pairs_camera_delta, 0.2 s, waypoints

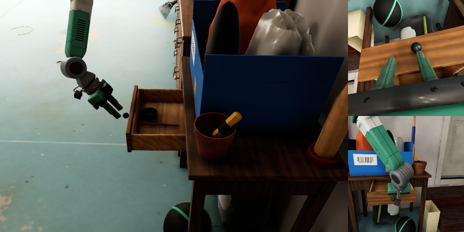R -211 -18 1082, 57 65 50, 0 -61 79, 40. Base. Camera 729, 2 -79 -61

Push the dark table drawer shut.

position x=-2 y=+8 z=+30 rotation rx=+0.2 ry=-0.5 rz=+0.3
